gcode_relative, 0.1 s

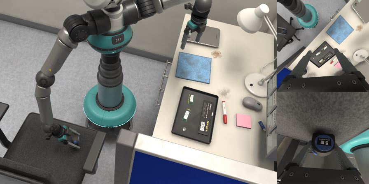R 232 -324 496, 24 53 -82, -91 41 0, 71. L 299 261 1104, -1 0 -100, -8 100 0, 80. Camera 976 -497 2074, -46 34 -82, 49 87 8

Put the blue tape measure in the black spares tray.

T1 G91 G1 X-0.1 Y-0.7 Z2.5 A0.0 B0.0 C0.0 S61.8
